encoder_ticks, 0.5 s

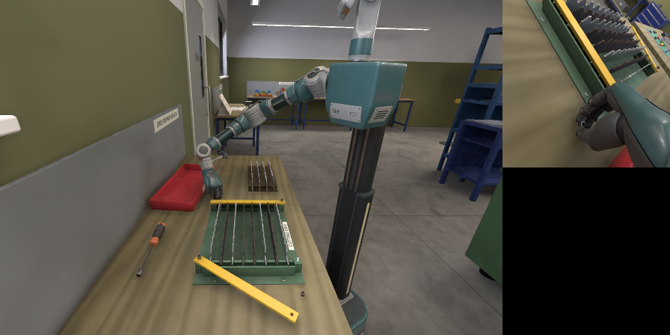R joints 42 51 -64 59 112 -66 -104, 490 -313 11, 1 -1 -100, -2 100 -1, 2, tips 15 36 124, 24 55 125, 6 53 125, -10 43 56, -22 42 51. Torso joints 878. Base. Camera 843 574 553, -48 -79 -38, -86 51 2
2521,2626,1315,2715,3318,1299,867,2,15,36,124,24,55,125,6,53,125,-10,43,56,-22,42,51,878,0,0,2048

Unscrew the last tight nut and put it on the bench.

2523,2635,1316,2731,3316,1298,877,35,15,22,124,25,76,125,6,72,125,-10,41,61,-22,41,55,878,0,0,2048
